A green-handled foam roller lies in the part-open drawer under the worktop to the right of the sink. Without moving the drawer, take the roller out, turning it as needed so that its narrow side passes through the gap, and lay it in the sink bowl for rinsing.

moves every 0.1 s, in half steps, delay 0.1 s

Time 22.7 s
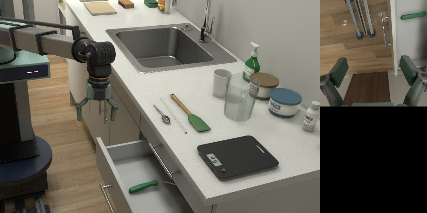C530 R463682539494599490597508522096e451632563

hold
R503504501499504498500
R507512502501510497500
R516528505500522494500
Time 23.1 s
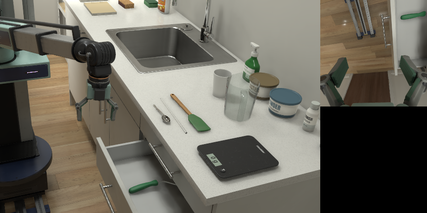C530 R463682539494599490597508522096e451632563

R526546509501536489500
R538564513501552483500
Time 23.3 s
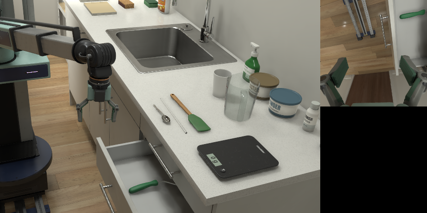C530 R464684540495599491598506517096e451633563

R547580515500564481500
R552592517503572482500
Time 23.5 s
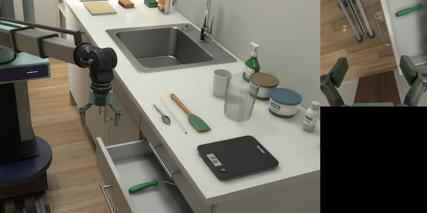C530 R468691541499600492600500498096e453641565

R553596517503578484500
R553596517505580488500
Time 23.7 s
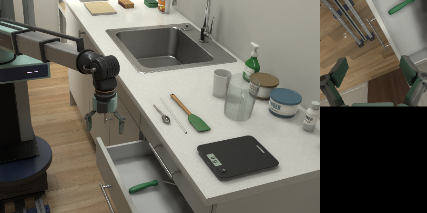C530 R472697542502600492598496482096e454645565

R554596519506580494500
R554596519510580497500
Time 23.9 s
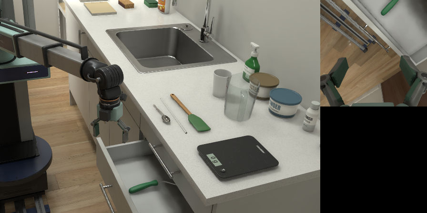C530 R476705543504600492591493459096e457652566

R554598519511580501500
R549590516509576501500
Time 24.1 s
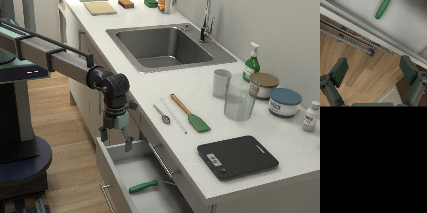C530 R481714545504600494578494438096e462660567

R545580515509566503500
R533562513507552502500
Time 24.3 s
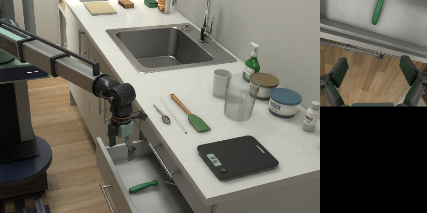C530 R486722547502600497562496421096e467667566

R523542507505536503500
R512524505503522501500
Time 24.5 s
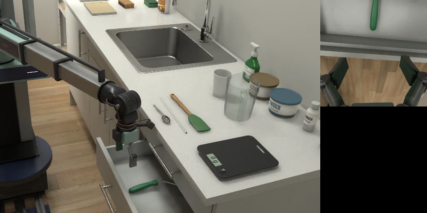C530 R489728548501600499547499412096e471672566

R505512503
hold
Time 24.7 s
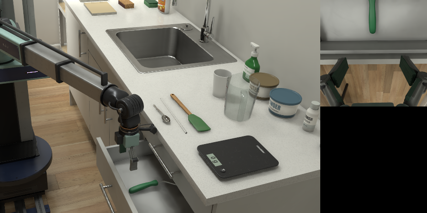C530 R490731548500600500540500408096e472674566

hold
hold
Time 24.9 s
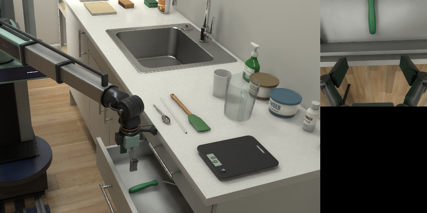C530 R490731548500600500538500408096e473675566

R503508501500500500460
R504520501500500500460
R509544503502500499460
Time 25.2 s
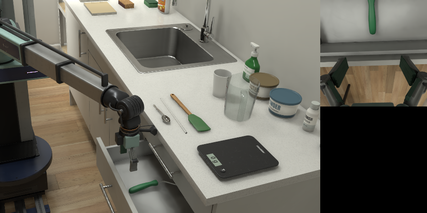C530 R490732548500600500538500408094e473675566

R514564506501500497472
R519588509
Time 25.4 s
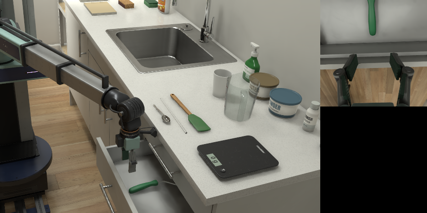C530 R491735549500600500538500408056e473678566

R521604512
R516606510
